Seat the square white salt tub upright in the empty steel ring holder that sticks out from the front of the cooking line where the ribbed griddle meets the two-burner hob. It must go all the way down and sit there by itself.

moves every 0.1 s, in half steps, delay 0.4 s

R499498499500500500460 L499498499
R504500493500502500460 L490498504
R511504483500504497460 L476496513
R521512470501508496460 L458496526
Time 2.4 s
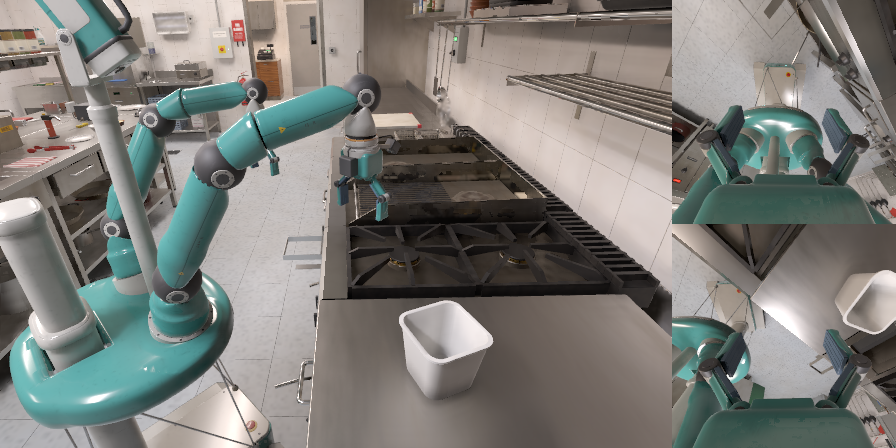C528 R509590425500600500570500428096e443559414 L441601522500600500570500428096e371559517

R530518457501514493465 L437498536
R542524446501518490500 L423498545
R546528438501518490500 L416496549
R548534436501520490500 L413496549
R550538437500520489500 L413496549
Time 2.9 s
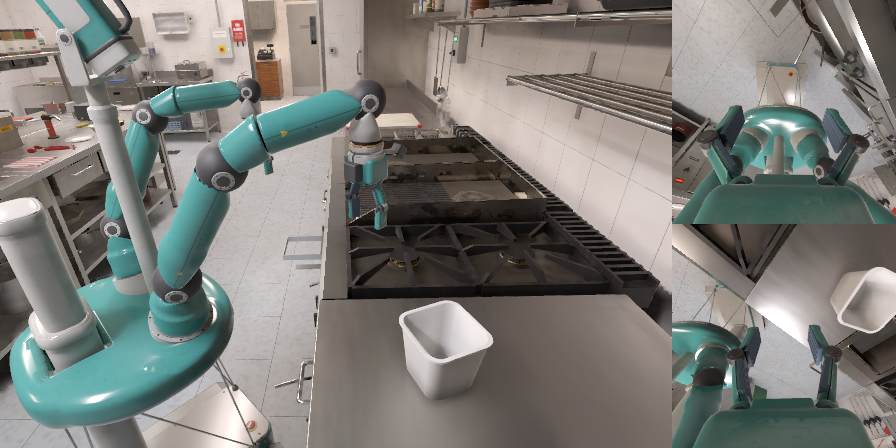C528 R513593420502600501566499425054e444560413 L434601526500600500570500428096e366556518

R549540438498520487500 L413496549
R547544443500520489500 L413498552
R542548451498520490500 L416498549
R535550461498518490500 L424496544
R524542476498512493500 L441496535
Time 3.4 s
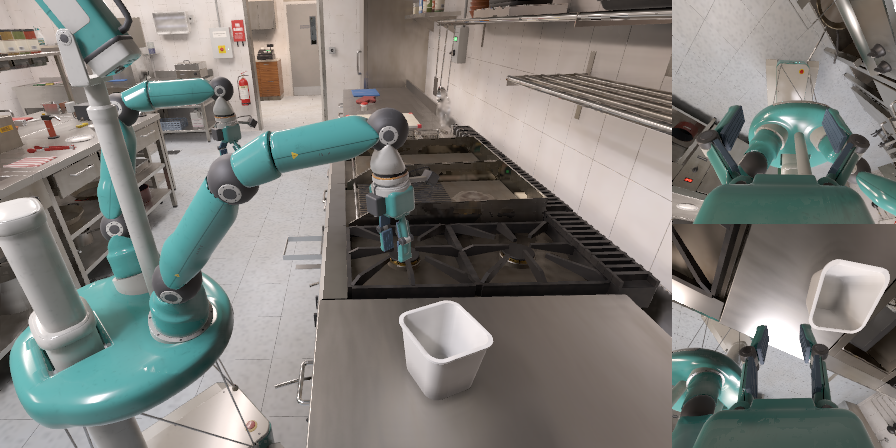C528 R526602403511599500551495414041e450564409 L411601540501600500570499428096e343552523

R513528490499508496500 L458498523
R507516498499504496500 L476498513
hold
hold
hold
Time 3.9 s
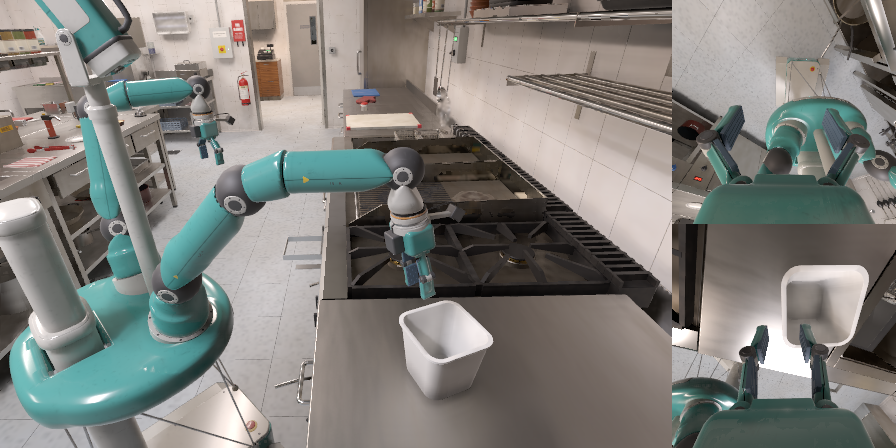C528 R535615393518598498537491407041e454568405 L391601551501600500570499428096e326551523

hold
hold
L500496500
R499496499
L500496500
hold
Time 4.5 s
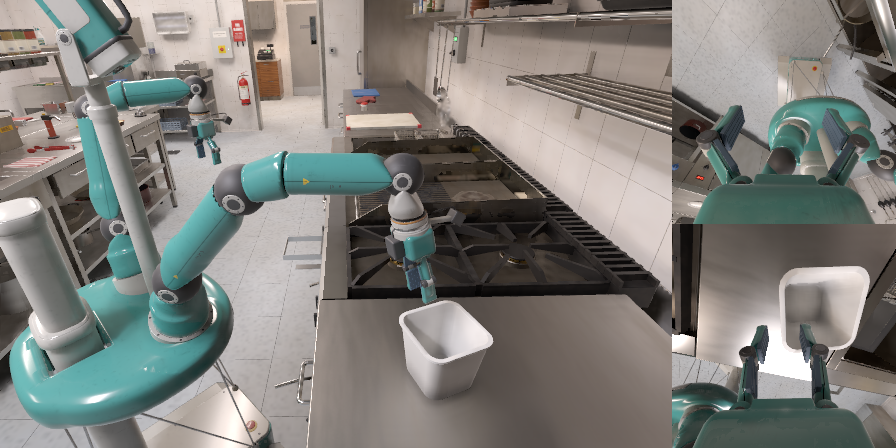C528 R535617393520598497535490407041e453568405 L389601553500600500570500428096e325551523

hold
R501500499
R504512499
R507528498
R508542497
R510550498
R508544500
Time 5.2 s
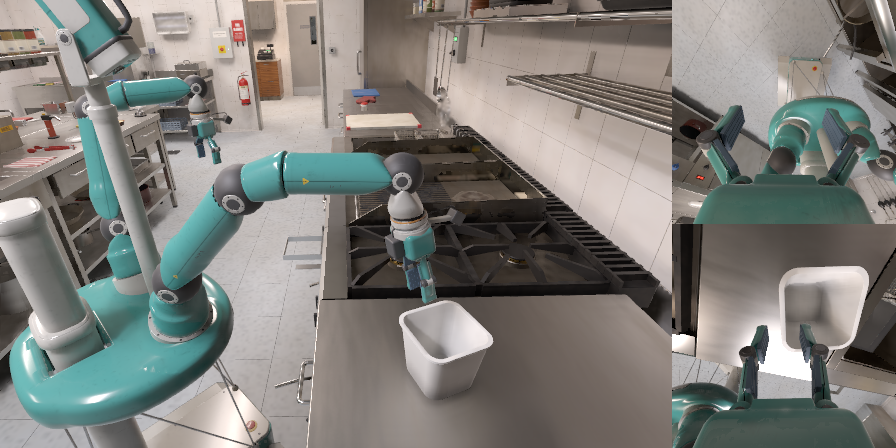C528 R535616393520598497535490407041e453568405 L389600553500600500570500428096e325551523

R507532498
R501514499
hold
hold
R500498500500500500460
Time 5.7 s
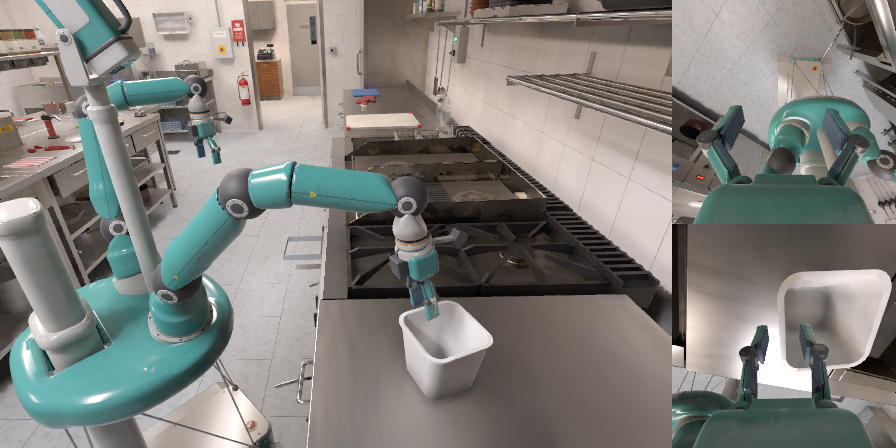C528 R538628392520598497535490407041e455570405 L389600553500600500570500428096e325551523

hold
hold
hold
hold
hold
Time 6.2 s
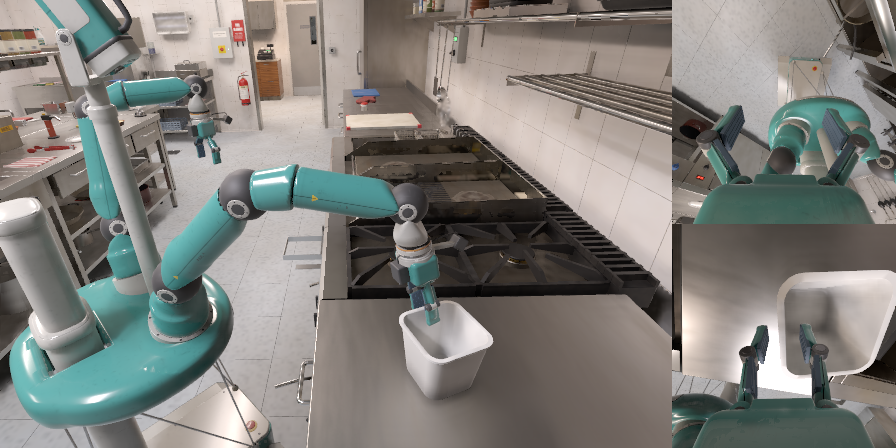C528 R538630392520598497535490407040e455570404 L389600553500600500570500428096e325551523

hold
hold
hold
hold
R499480501
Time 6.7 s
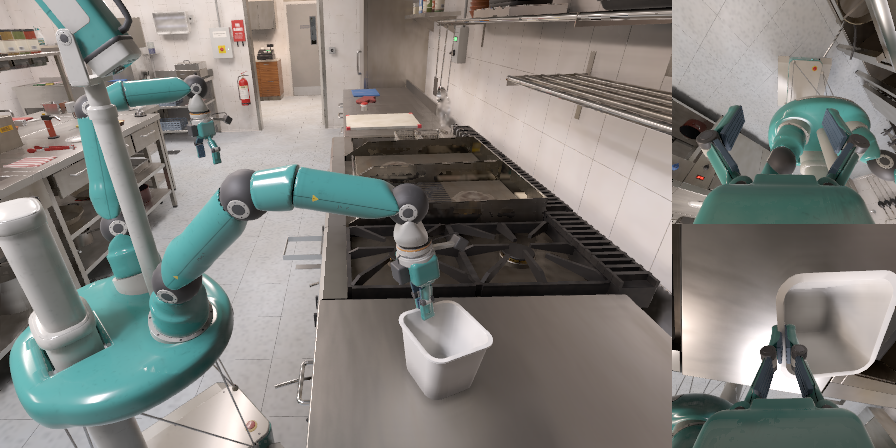C528 R538630392520598497535490407002e456570404 L389600553500600500570500428096e325551523

R496460504
R488438521500498500500
R475430543500494500500
R461446566500486500500
R452470584500480500500
R448486591500476500500
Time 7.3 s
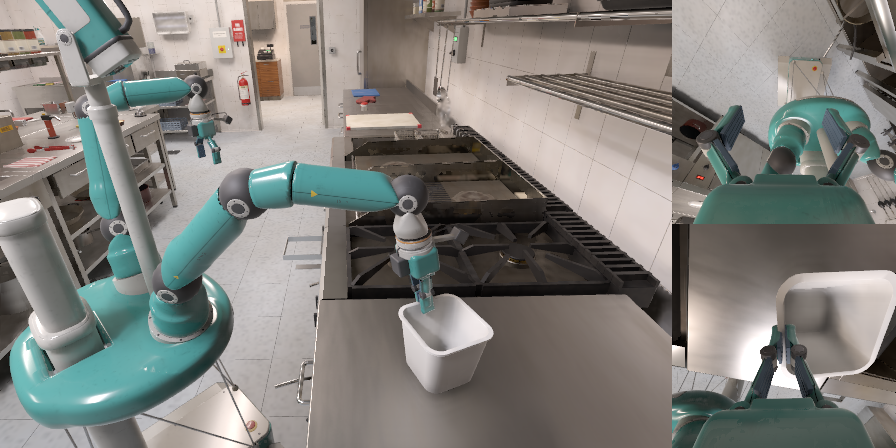C528 R538625393520598497536490407002e455570405 L390600553500600500570500428096e325551523

R446494593501474501500
R448496594501474501500
R449496593500474500500
R446498593501474501500
R446498593501474501500
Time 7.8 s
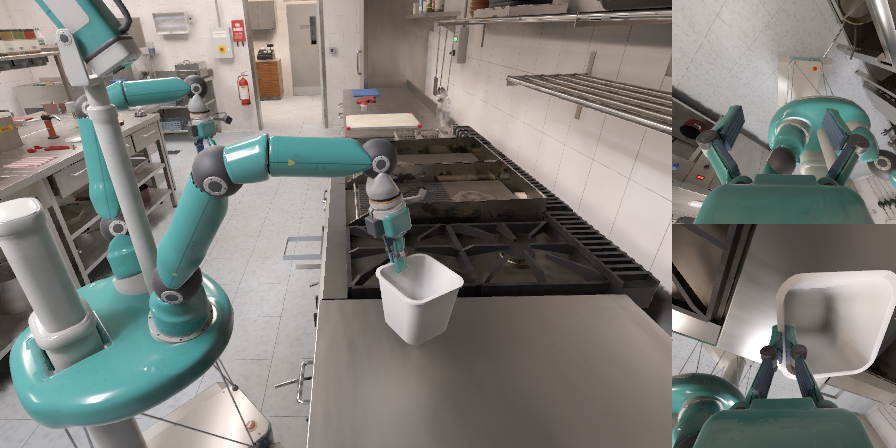C528 R526615414520598500550489414002e444560409 L389600553500600500570500428096e325551523

R448498594501474501500
R448498594501474501500
R448498594501476501500
R448498594501474501500
R448498594503474500500
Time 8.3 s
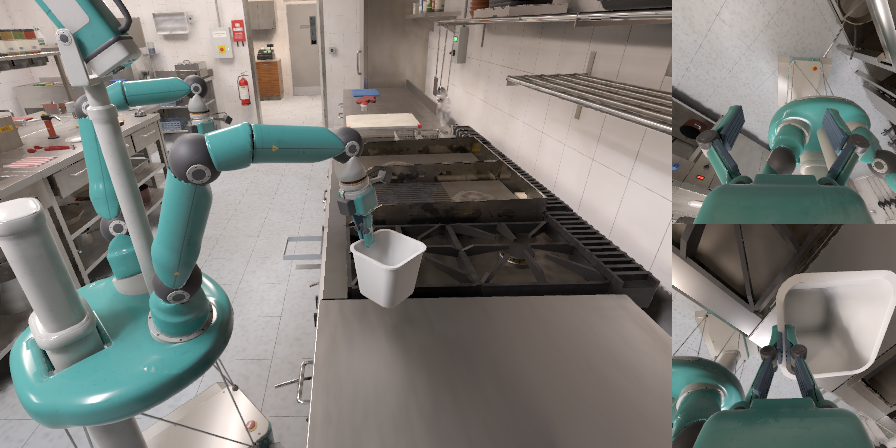C528 R512615440520598505570489429002e434555411 L389600553500600500570500428096e325551523

R448498594501474499500
R446498596500474500500
R446498596501474501500
R448498594501474501500
R448498594501474501500
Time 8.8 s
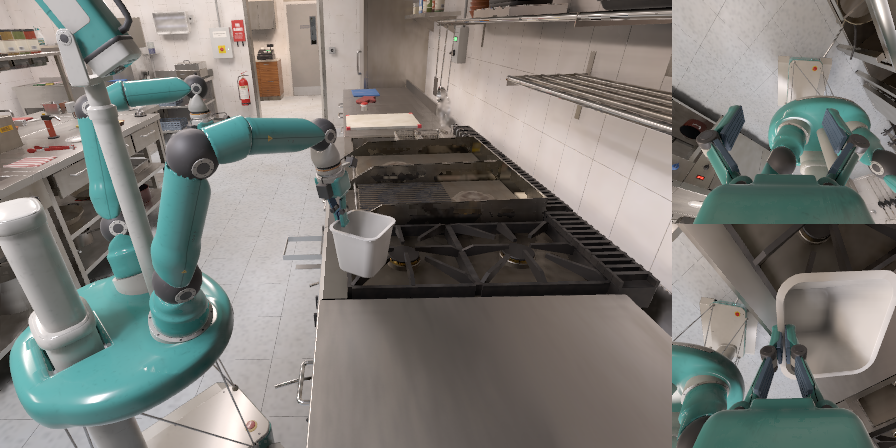C528 R497615466518598509585489448002e432554414 L389600553500600500570500428096e325551523

R449498596501474501500
R449498596501476501500
R448498594501476501500
R446500593501474499500
R446502593501474499500
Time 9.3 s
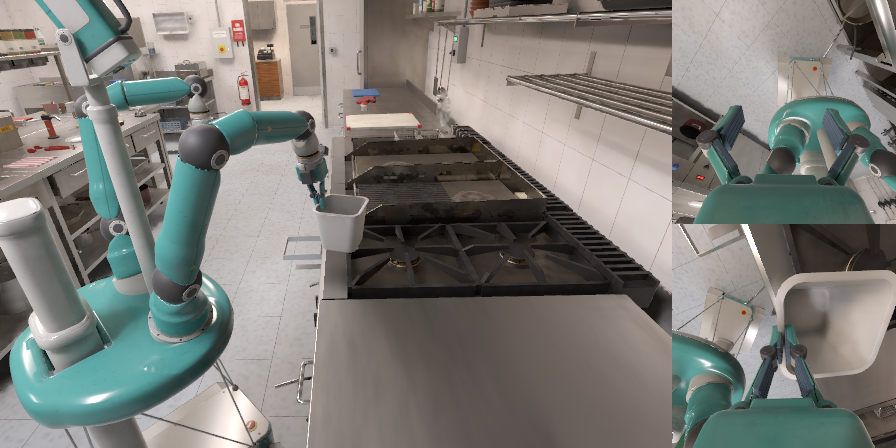C528 R483615492515598513595490471002e434553423 L389600553500600500570500428096e325551523

R446506593501478501500
R449512593501486501500
R449518593
R449524590501498499500
R450532586
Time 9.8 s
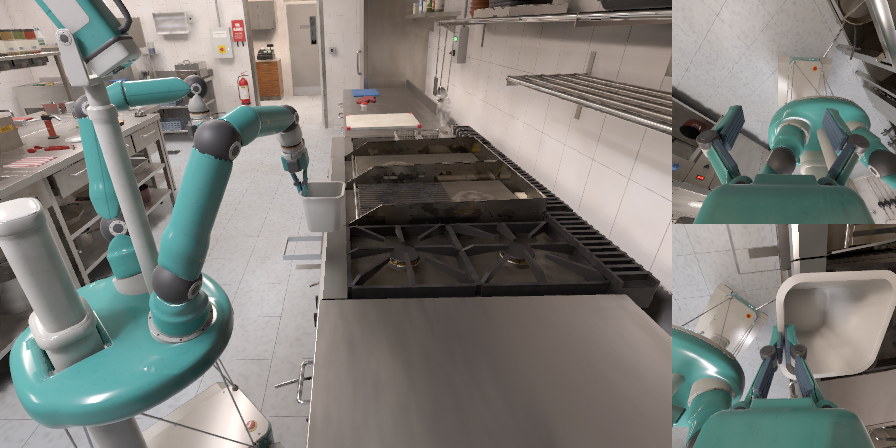C528 R468616518511598516599490494002e435555440 L389600553500600500570500428096e325551523

R453544583
R457556576
R463570564
R471580553
R481584534
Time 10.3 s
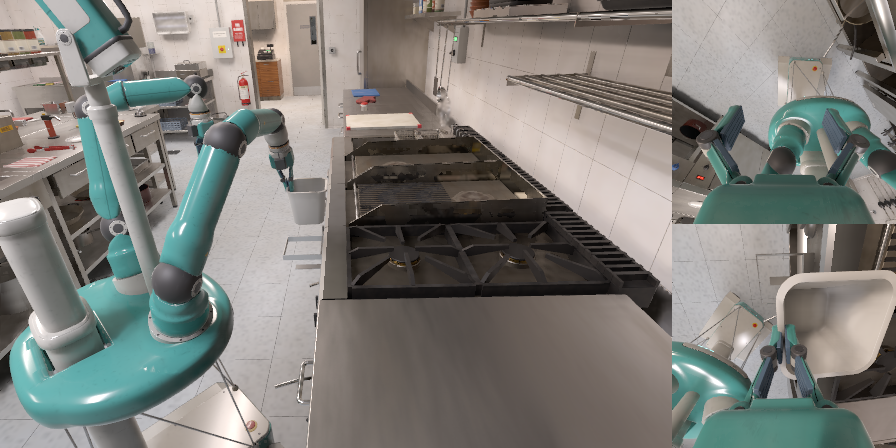C528 R454623543511598517599490498002e433561461 L389600553500600500570500428096e325551523

R489582517
R497564506
R500540500
R499516499
R499502499
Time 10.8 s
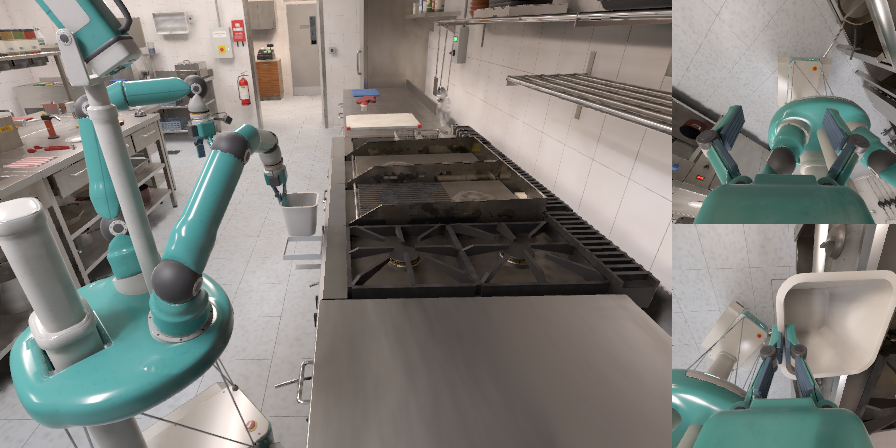C528 R446645558510598517599490499002e431571478 L389600553500600500570500428096e325551523

hold
hold
R499516499
R499538501
R499562501
R499574501
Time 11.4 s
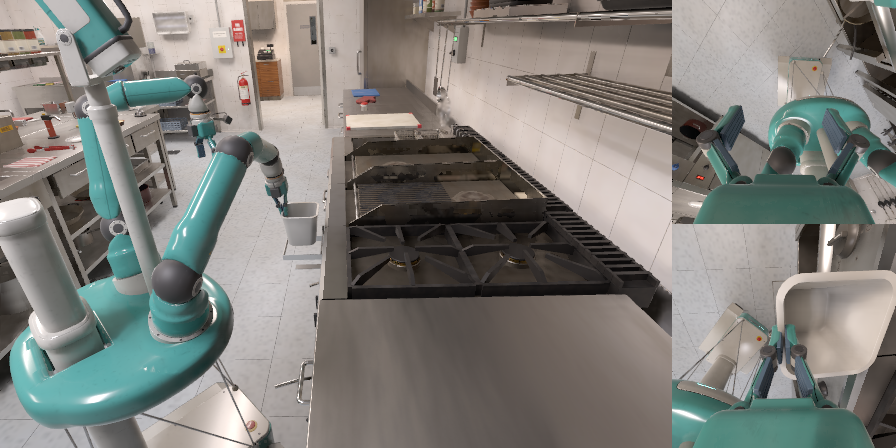C528 R446653558510598517599490498002e432574480 L389600553500600500570500428096e325551523

R499582499
R499578499
R499564499
R500546500
R499528499
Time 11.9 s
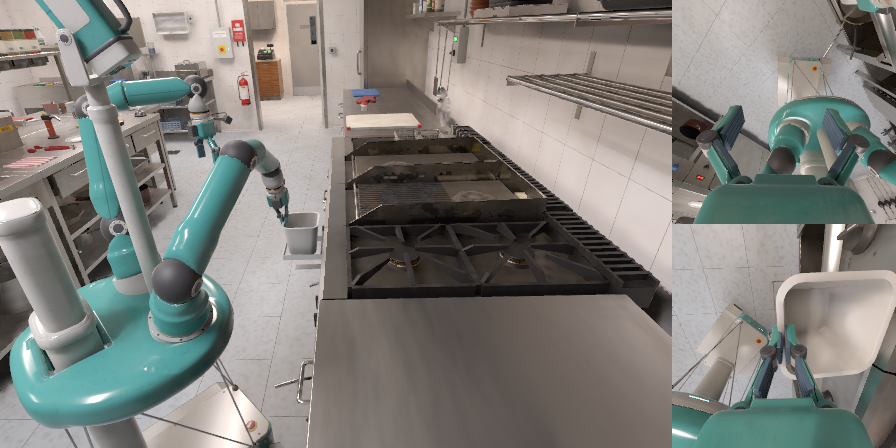C528 R446666559510598517599490498002e433578484 L389600553500600500570500428096e325551523

R499516499
hold
hold
hold
R500500500500500500524
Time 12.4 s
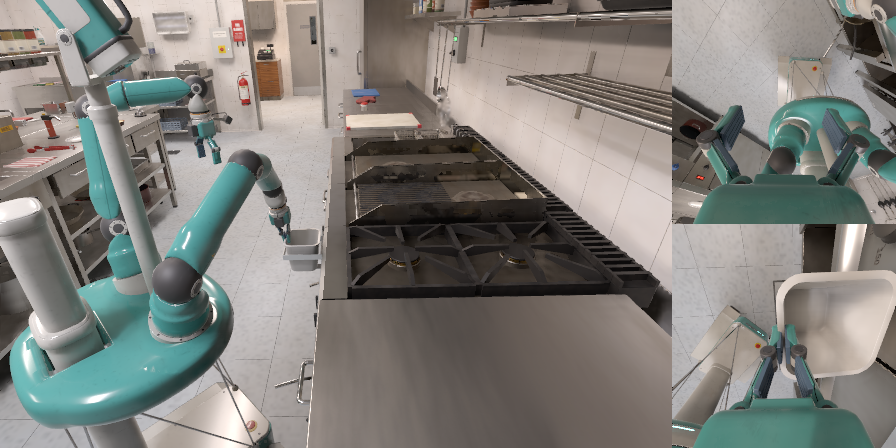C528 R446682559510598517599490498002e435585489 L390600553500600500570500428096e325551523

hold
hold
hold
hold
hold
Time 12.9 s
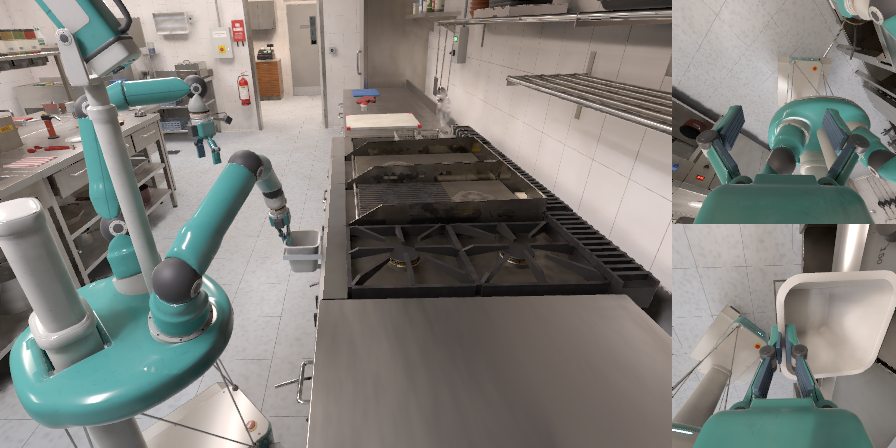C528 R446683558511598517599490498008e435586489 L389600553500600500570500428096e325551523

R500496500
hold
R499486496
R497470494
R494448492
R491424486
R488410483
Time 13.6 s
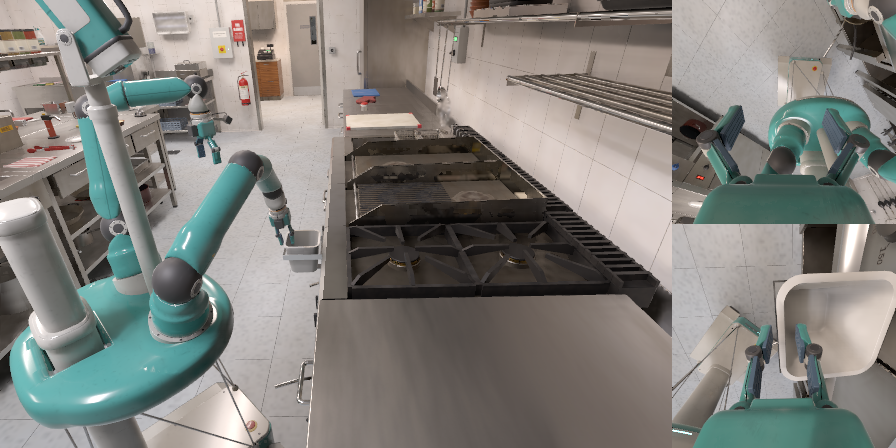C528 R446683559511598517599490498030e435586489 L389600553500600500570500428096e325551523

R490410482
R491424486
R494446492
R497468494
hold
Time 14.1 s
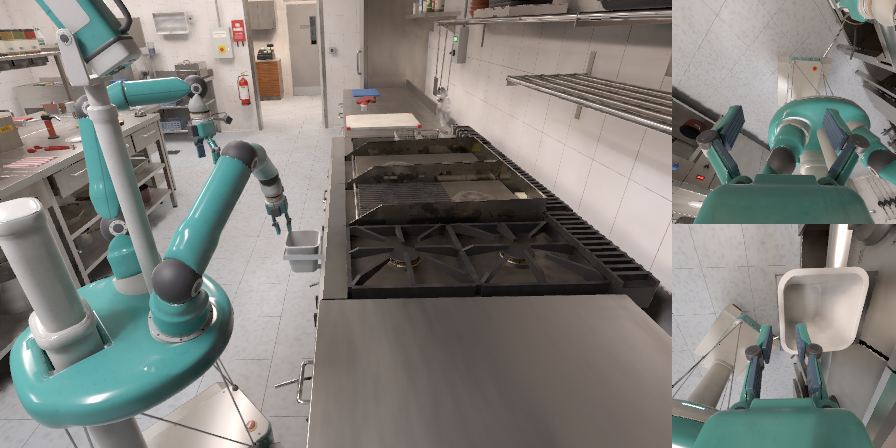C528 R444667556511598518599489498030e433576482 L389600553500600500570500428096e325551523

hold
R500498500
hold
hold
hold
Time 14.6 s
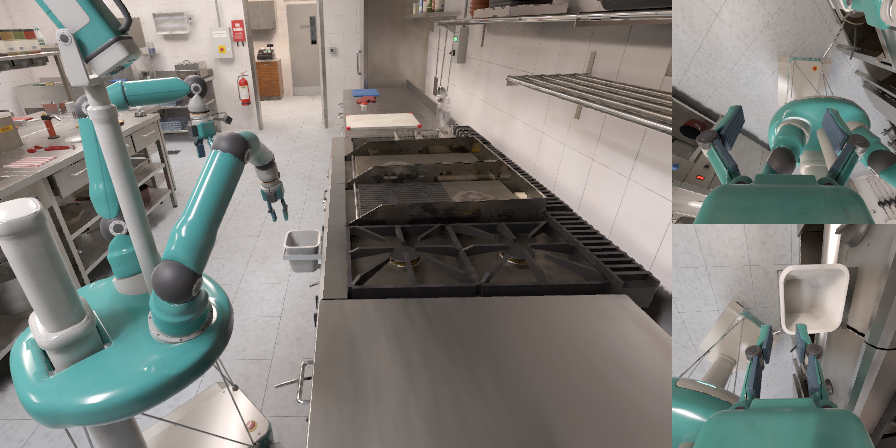C528 R443655553511598517599489498030e431571477 L389600553500600500570500428096e325551523

hold
hold
hold
hold
hold
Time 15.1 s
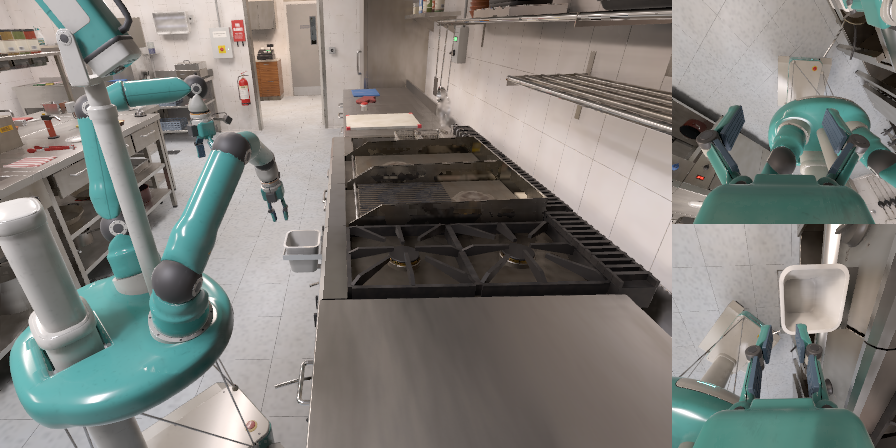C528 R443655553511598517599490498030e431571477 L389600553500600500570500428096e325551523

hold
hold
hold
hold
hold
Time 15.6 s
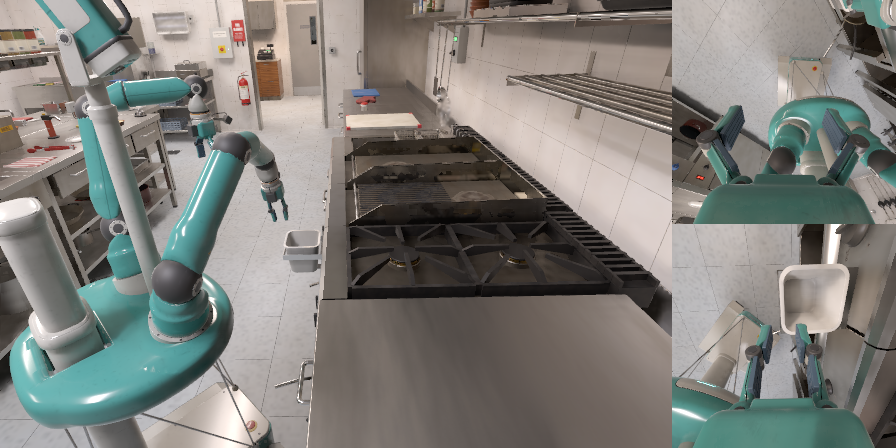C528 R443655553511598517599490498030e431571477 L389600553500600500570500428096e325551523

done
